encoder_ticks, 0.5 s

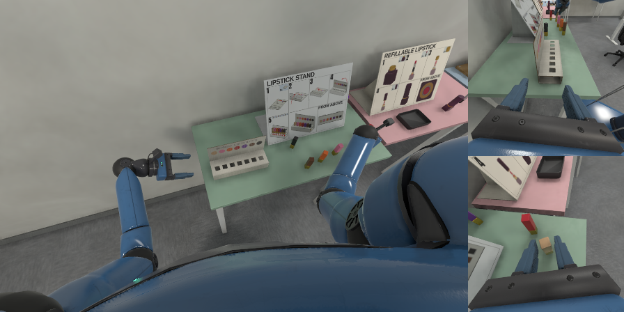R joints 49 22 73 -18 -51 -156, 461 -740 67, 27 -68 -68, -93 -37 0, 34. L joints 7 9 88 64 -96 83, 504 70 97, 7 -89 -45, -98 1 -17, 69. Torso joints 737. Base. Camera 96 -17 797, 50 -13 -86, -24 -97 0
2609,2301,2878,1848,1464,274,34,2132,2148,3045,2774,961,2994,69,737,0,0,2048

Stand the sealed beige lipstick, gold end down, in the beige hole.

2612,2309,2858,1847,1477,276,12,2132,2148,3044,2774,961,2994,69,737,0,0,2048
